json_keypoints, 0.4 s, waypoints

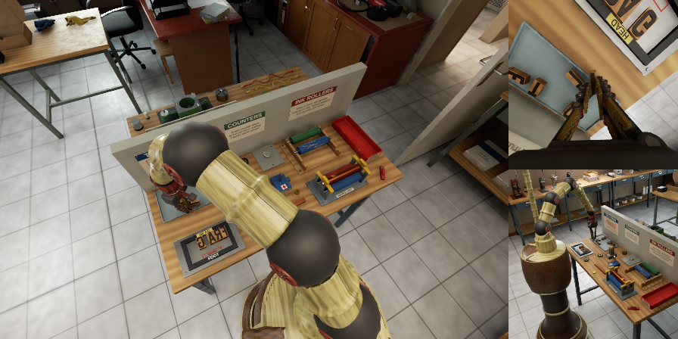R 461 451 79, 2 -1 -100, -91 42 -2, 13. Base. Camera 47 193 1000, 53 -5 -85, -9 -100 1
{"arm": {"points": [459.2, 451.3, 198.9, 476.4, 443.8, 79.2, 446.2, 457.6, 78.6]}, "base": [0.0, 0.0, 0.000]}

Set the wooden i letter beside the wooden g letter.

{"arm": {"points": [346.4, 432.5, 199.1, 355.2, 419.0, 79.3, 339.3, 442.8, 78.9]}}
